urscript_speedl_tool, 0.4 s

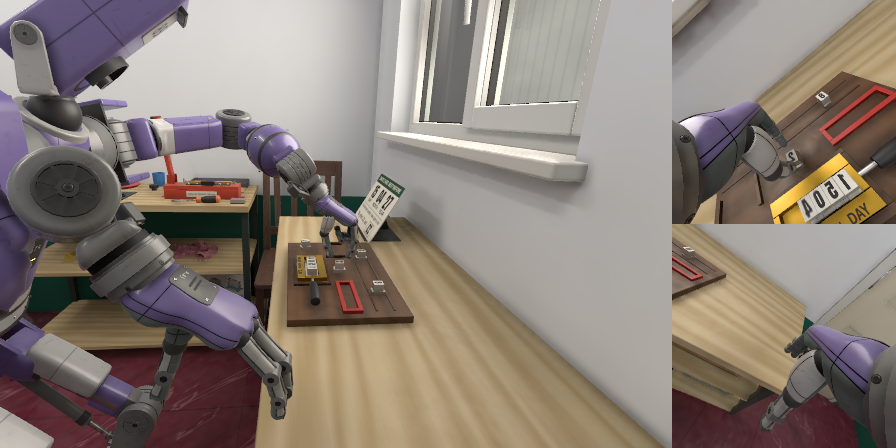R -105 264 298, 0 100 0, 100 0 6, 96, tips 15 -12 123, 21 106 124, 4 106 125, -13 107 122. L 21 305 796, 0 100 0, -100 0 -1, 14, tips 15 -26 124, 15 -68 125, 6 -43 74, -10 -40 66. Camera 372, 1 28 96, 100 -4 0

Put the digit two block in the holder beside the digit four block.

speedl(in_tool([0.000, 0.000, 0.000, 0.00, 0.00, 0.00]), a=5) # right
rq_move(0) # right
set_thumb([0.000, 0.000, 0.000]) # right
set_index([0.000, 0.000, 0.000]) # right
set_middle([0.000, 0.000, 0.000]) # right
set_ring([0.000, 0.000, 0.000]) # right
speedl(in_tool([0.000, -0.001, 0.044, 0.00, 0.00, 0.00]), a=5) # left
rq_move(220) # left
set_thumb([0.002, -0.001, 0.000]) # left
set_index([-0.002, -0.001, 0.000]) # left
set_middle([0.000, 0.000, 0.000]) # left
set_ring([0.000, 0.000, 0.000]) # left
